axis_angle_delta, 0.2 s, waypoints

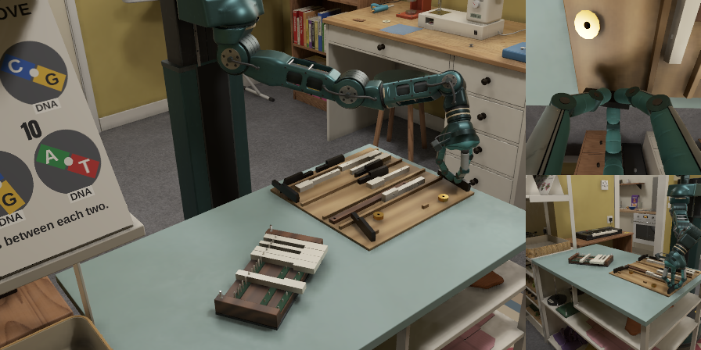R 653 270 40, 1 0 -100, -86 52 -1, 10, tips 0 -12 151, 9 5 152, -15 9 152. Base. Camera 1479 -984 836, -71 53 -47, 62 78 -6

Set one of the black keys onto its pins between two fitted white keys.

position: 0.0 0.0 0.4; gripper: 0.0; thumb: 0.0 0.1 -0.1; index: -0.4 -0.2 -0.2; middle: 0.6 -0.3 -0.3
